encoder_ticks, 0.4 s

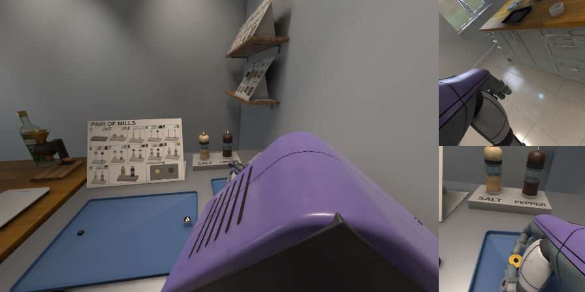R joints -28 33 68 118 47 -62 64, 236 -617 931, 45 10 -89, 20 -98 0, 7, tips 18 31 106, 18 63 108, 7 43 68, -10 41 61. L joints 13 66 65 113 81 -108 1, 328 498 1136, 0 0 -100, -100 0 0, 96, tips 15 12 123, 21 -106 124, 4 -106 125, -13 -107 122. Torso joints 436. Base. Head -73 24. Camera 111 -88 1354, 26 -88 -40, -96 -29 0
1730,2426,2822,3386,2581,1347,2771,7,18,31,106,18,63,108,7,43,68,-10,41,61,2193,2803,2793,3330,2967,822,2060,96,15,12,123,21,-106,124,4,-106,125,-13,-107,122,436,0,0,2048,1214,2316

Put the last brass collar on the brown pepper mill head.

1743,2549,2885,3263,2586,1283,2824,4,18,33,105,19,60,106,7,43,69,-10,41,61,2192,2802,2792,3330,2967,823,2059,96,15,12,123,21,-106,124,4,-106,125,-13,-107,122,436,0,0,2048,1215,2316
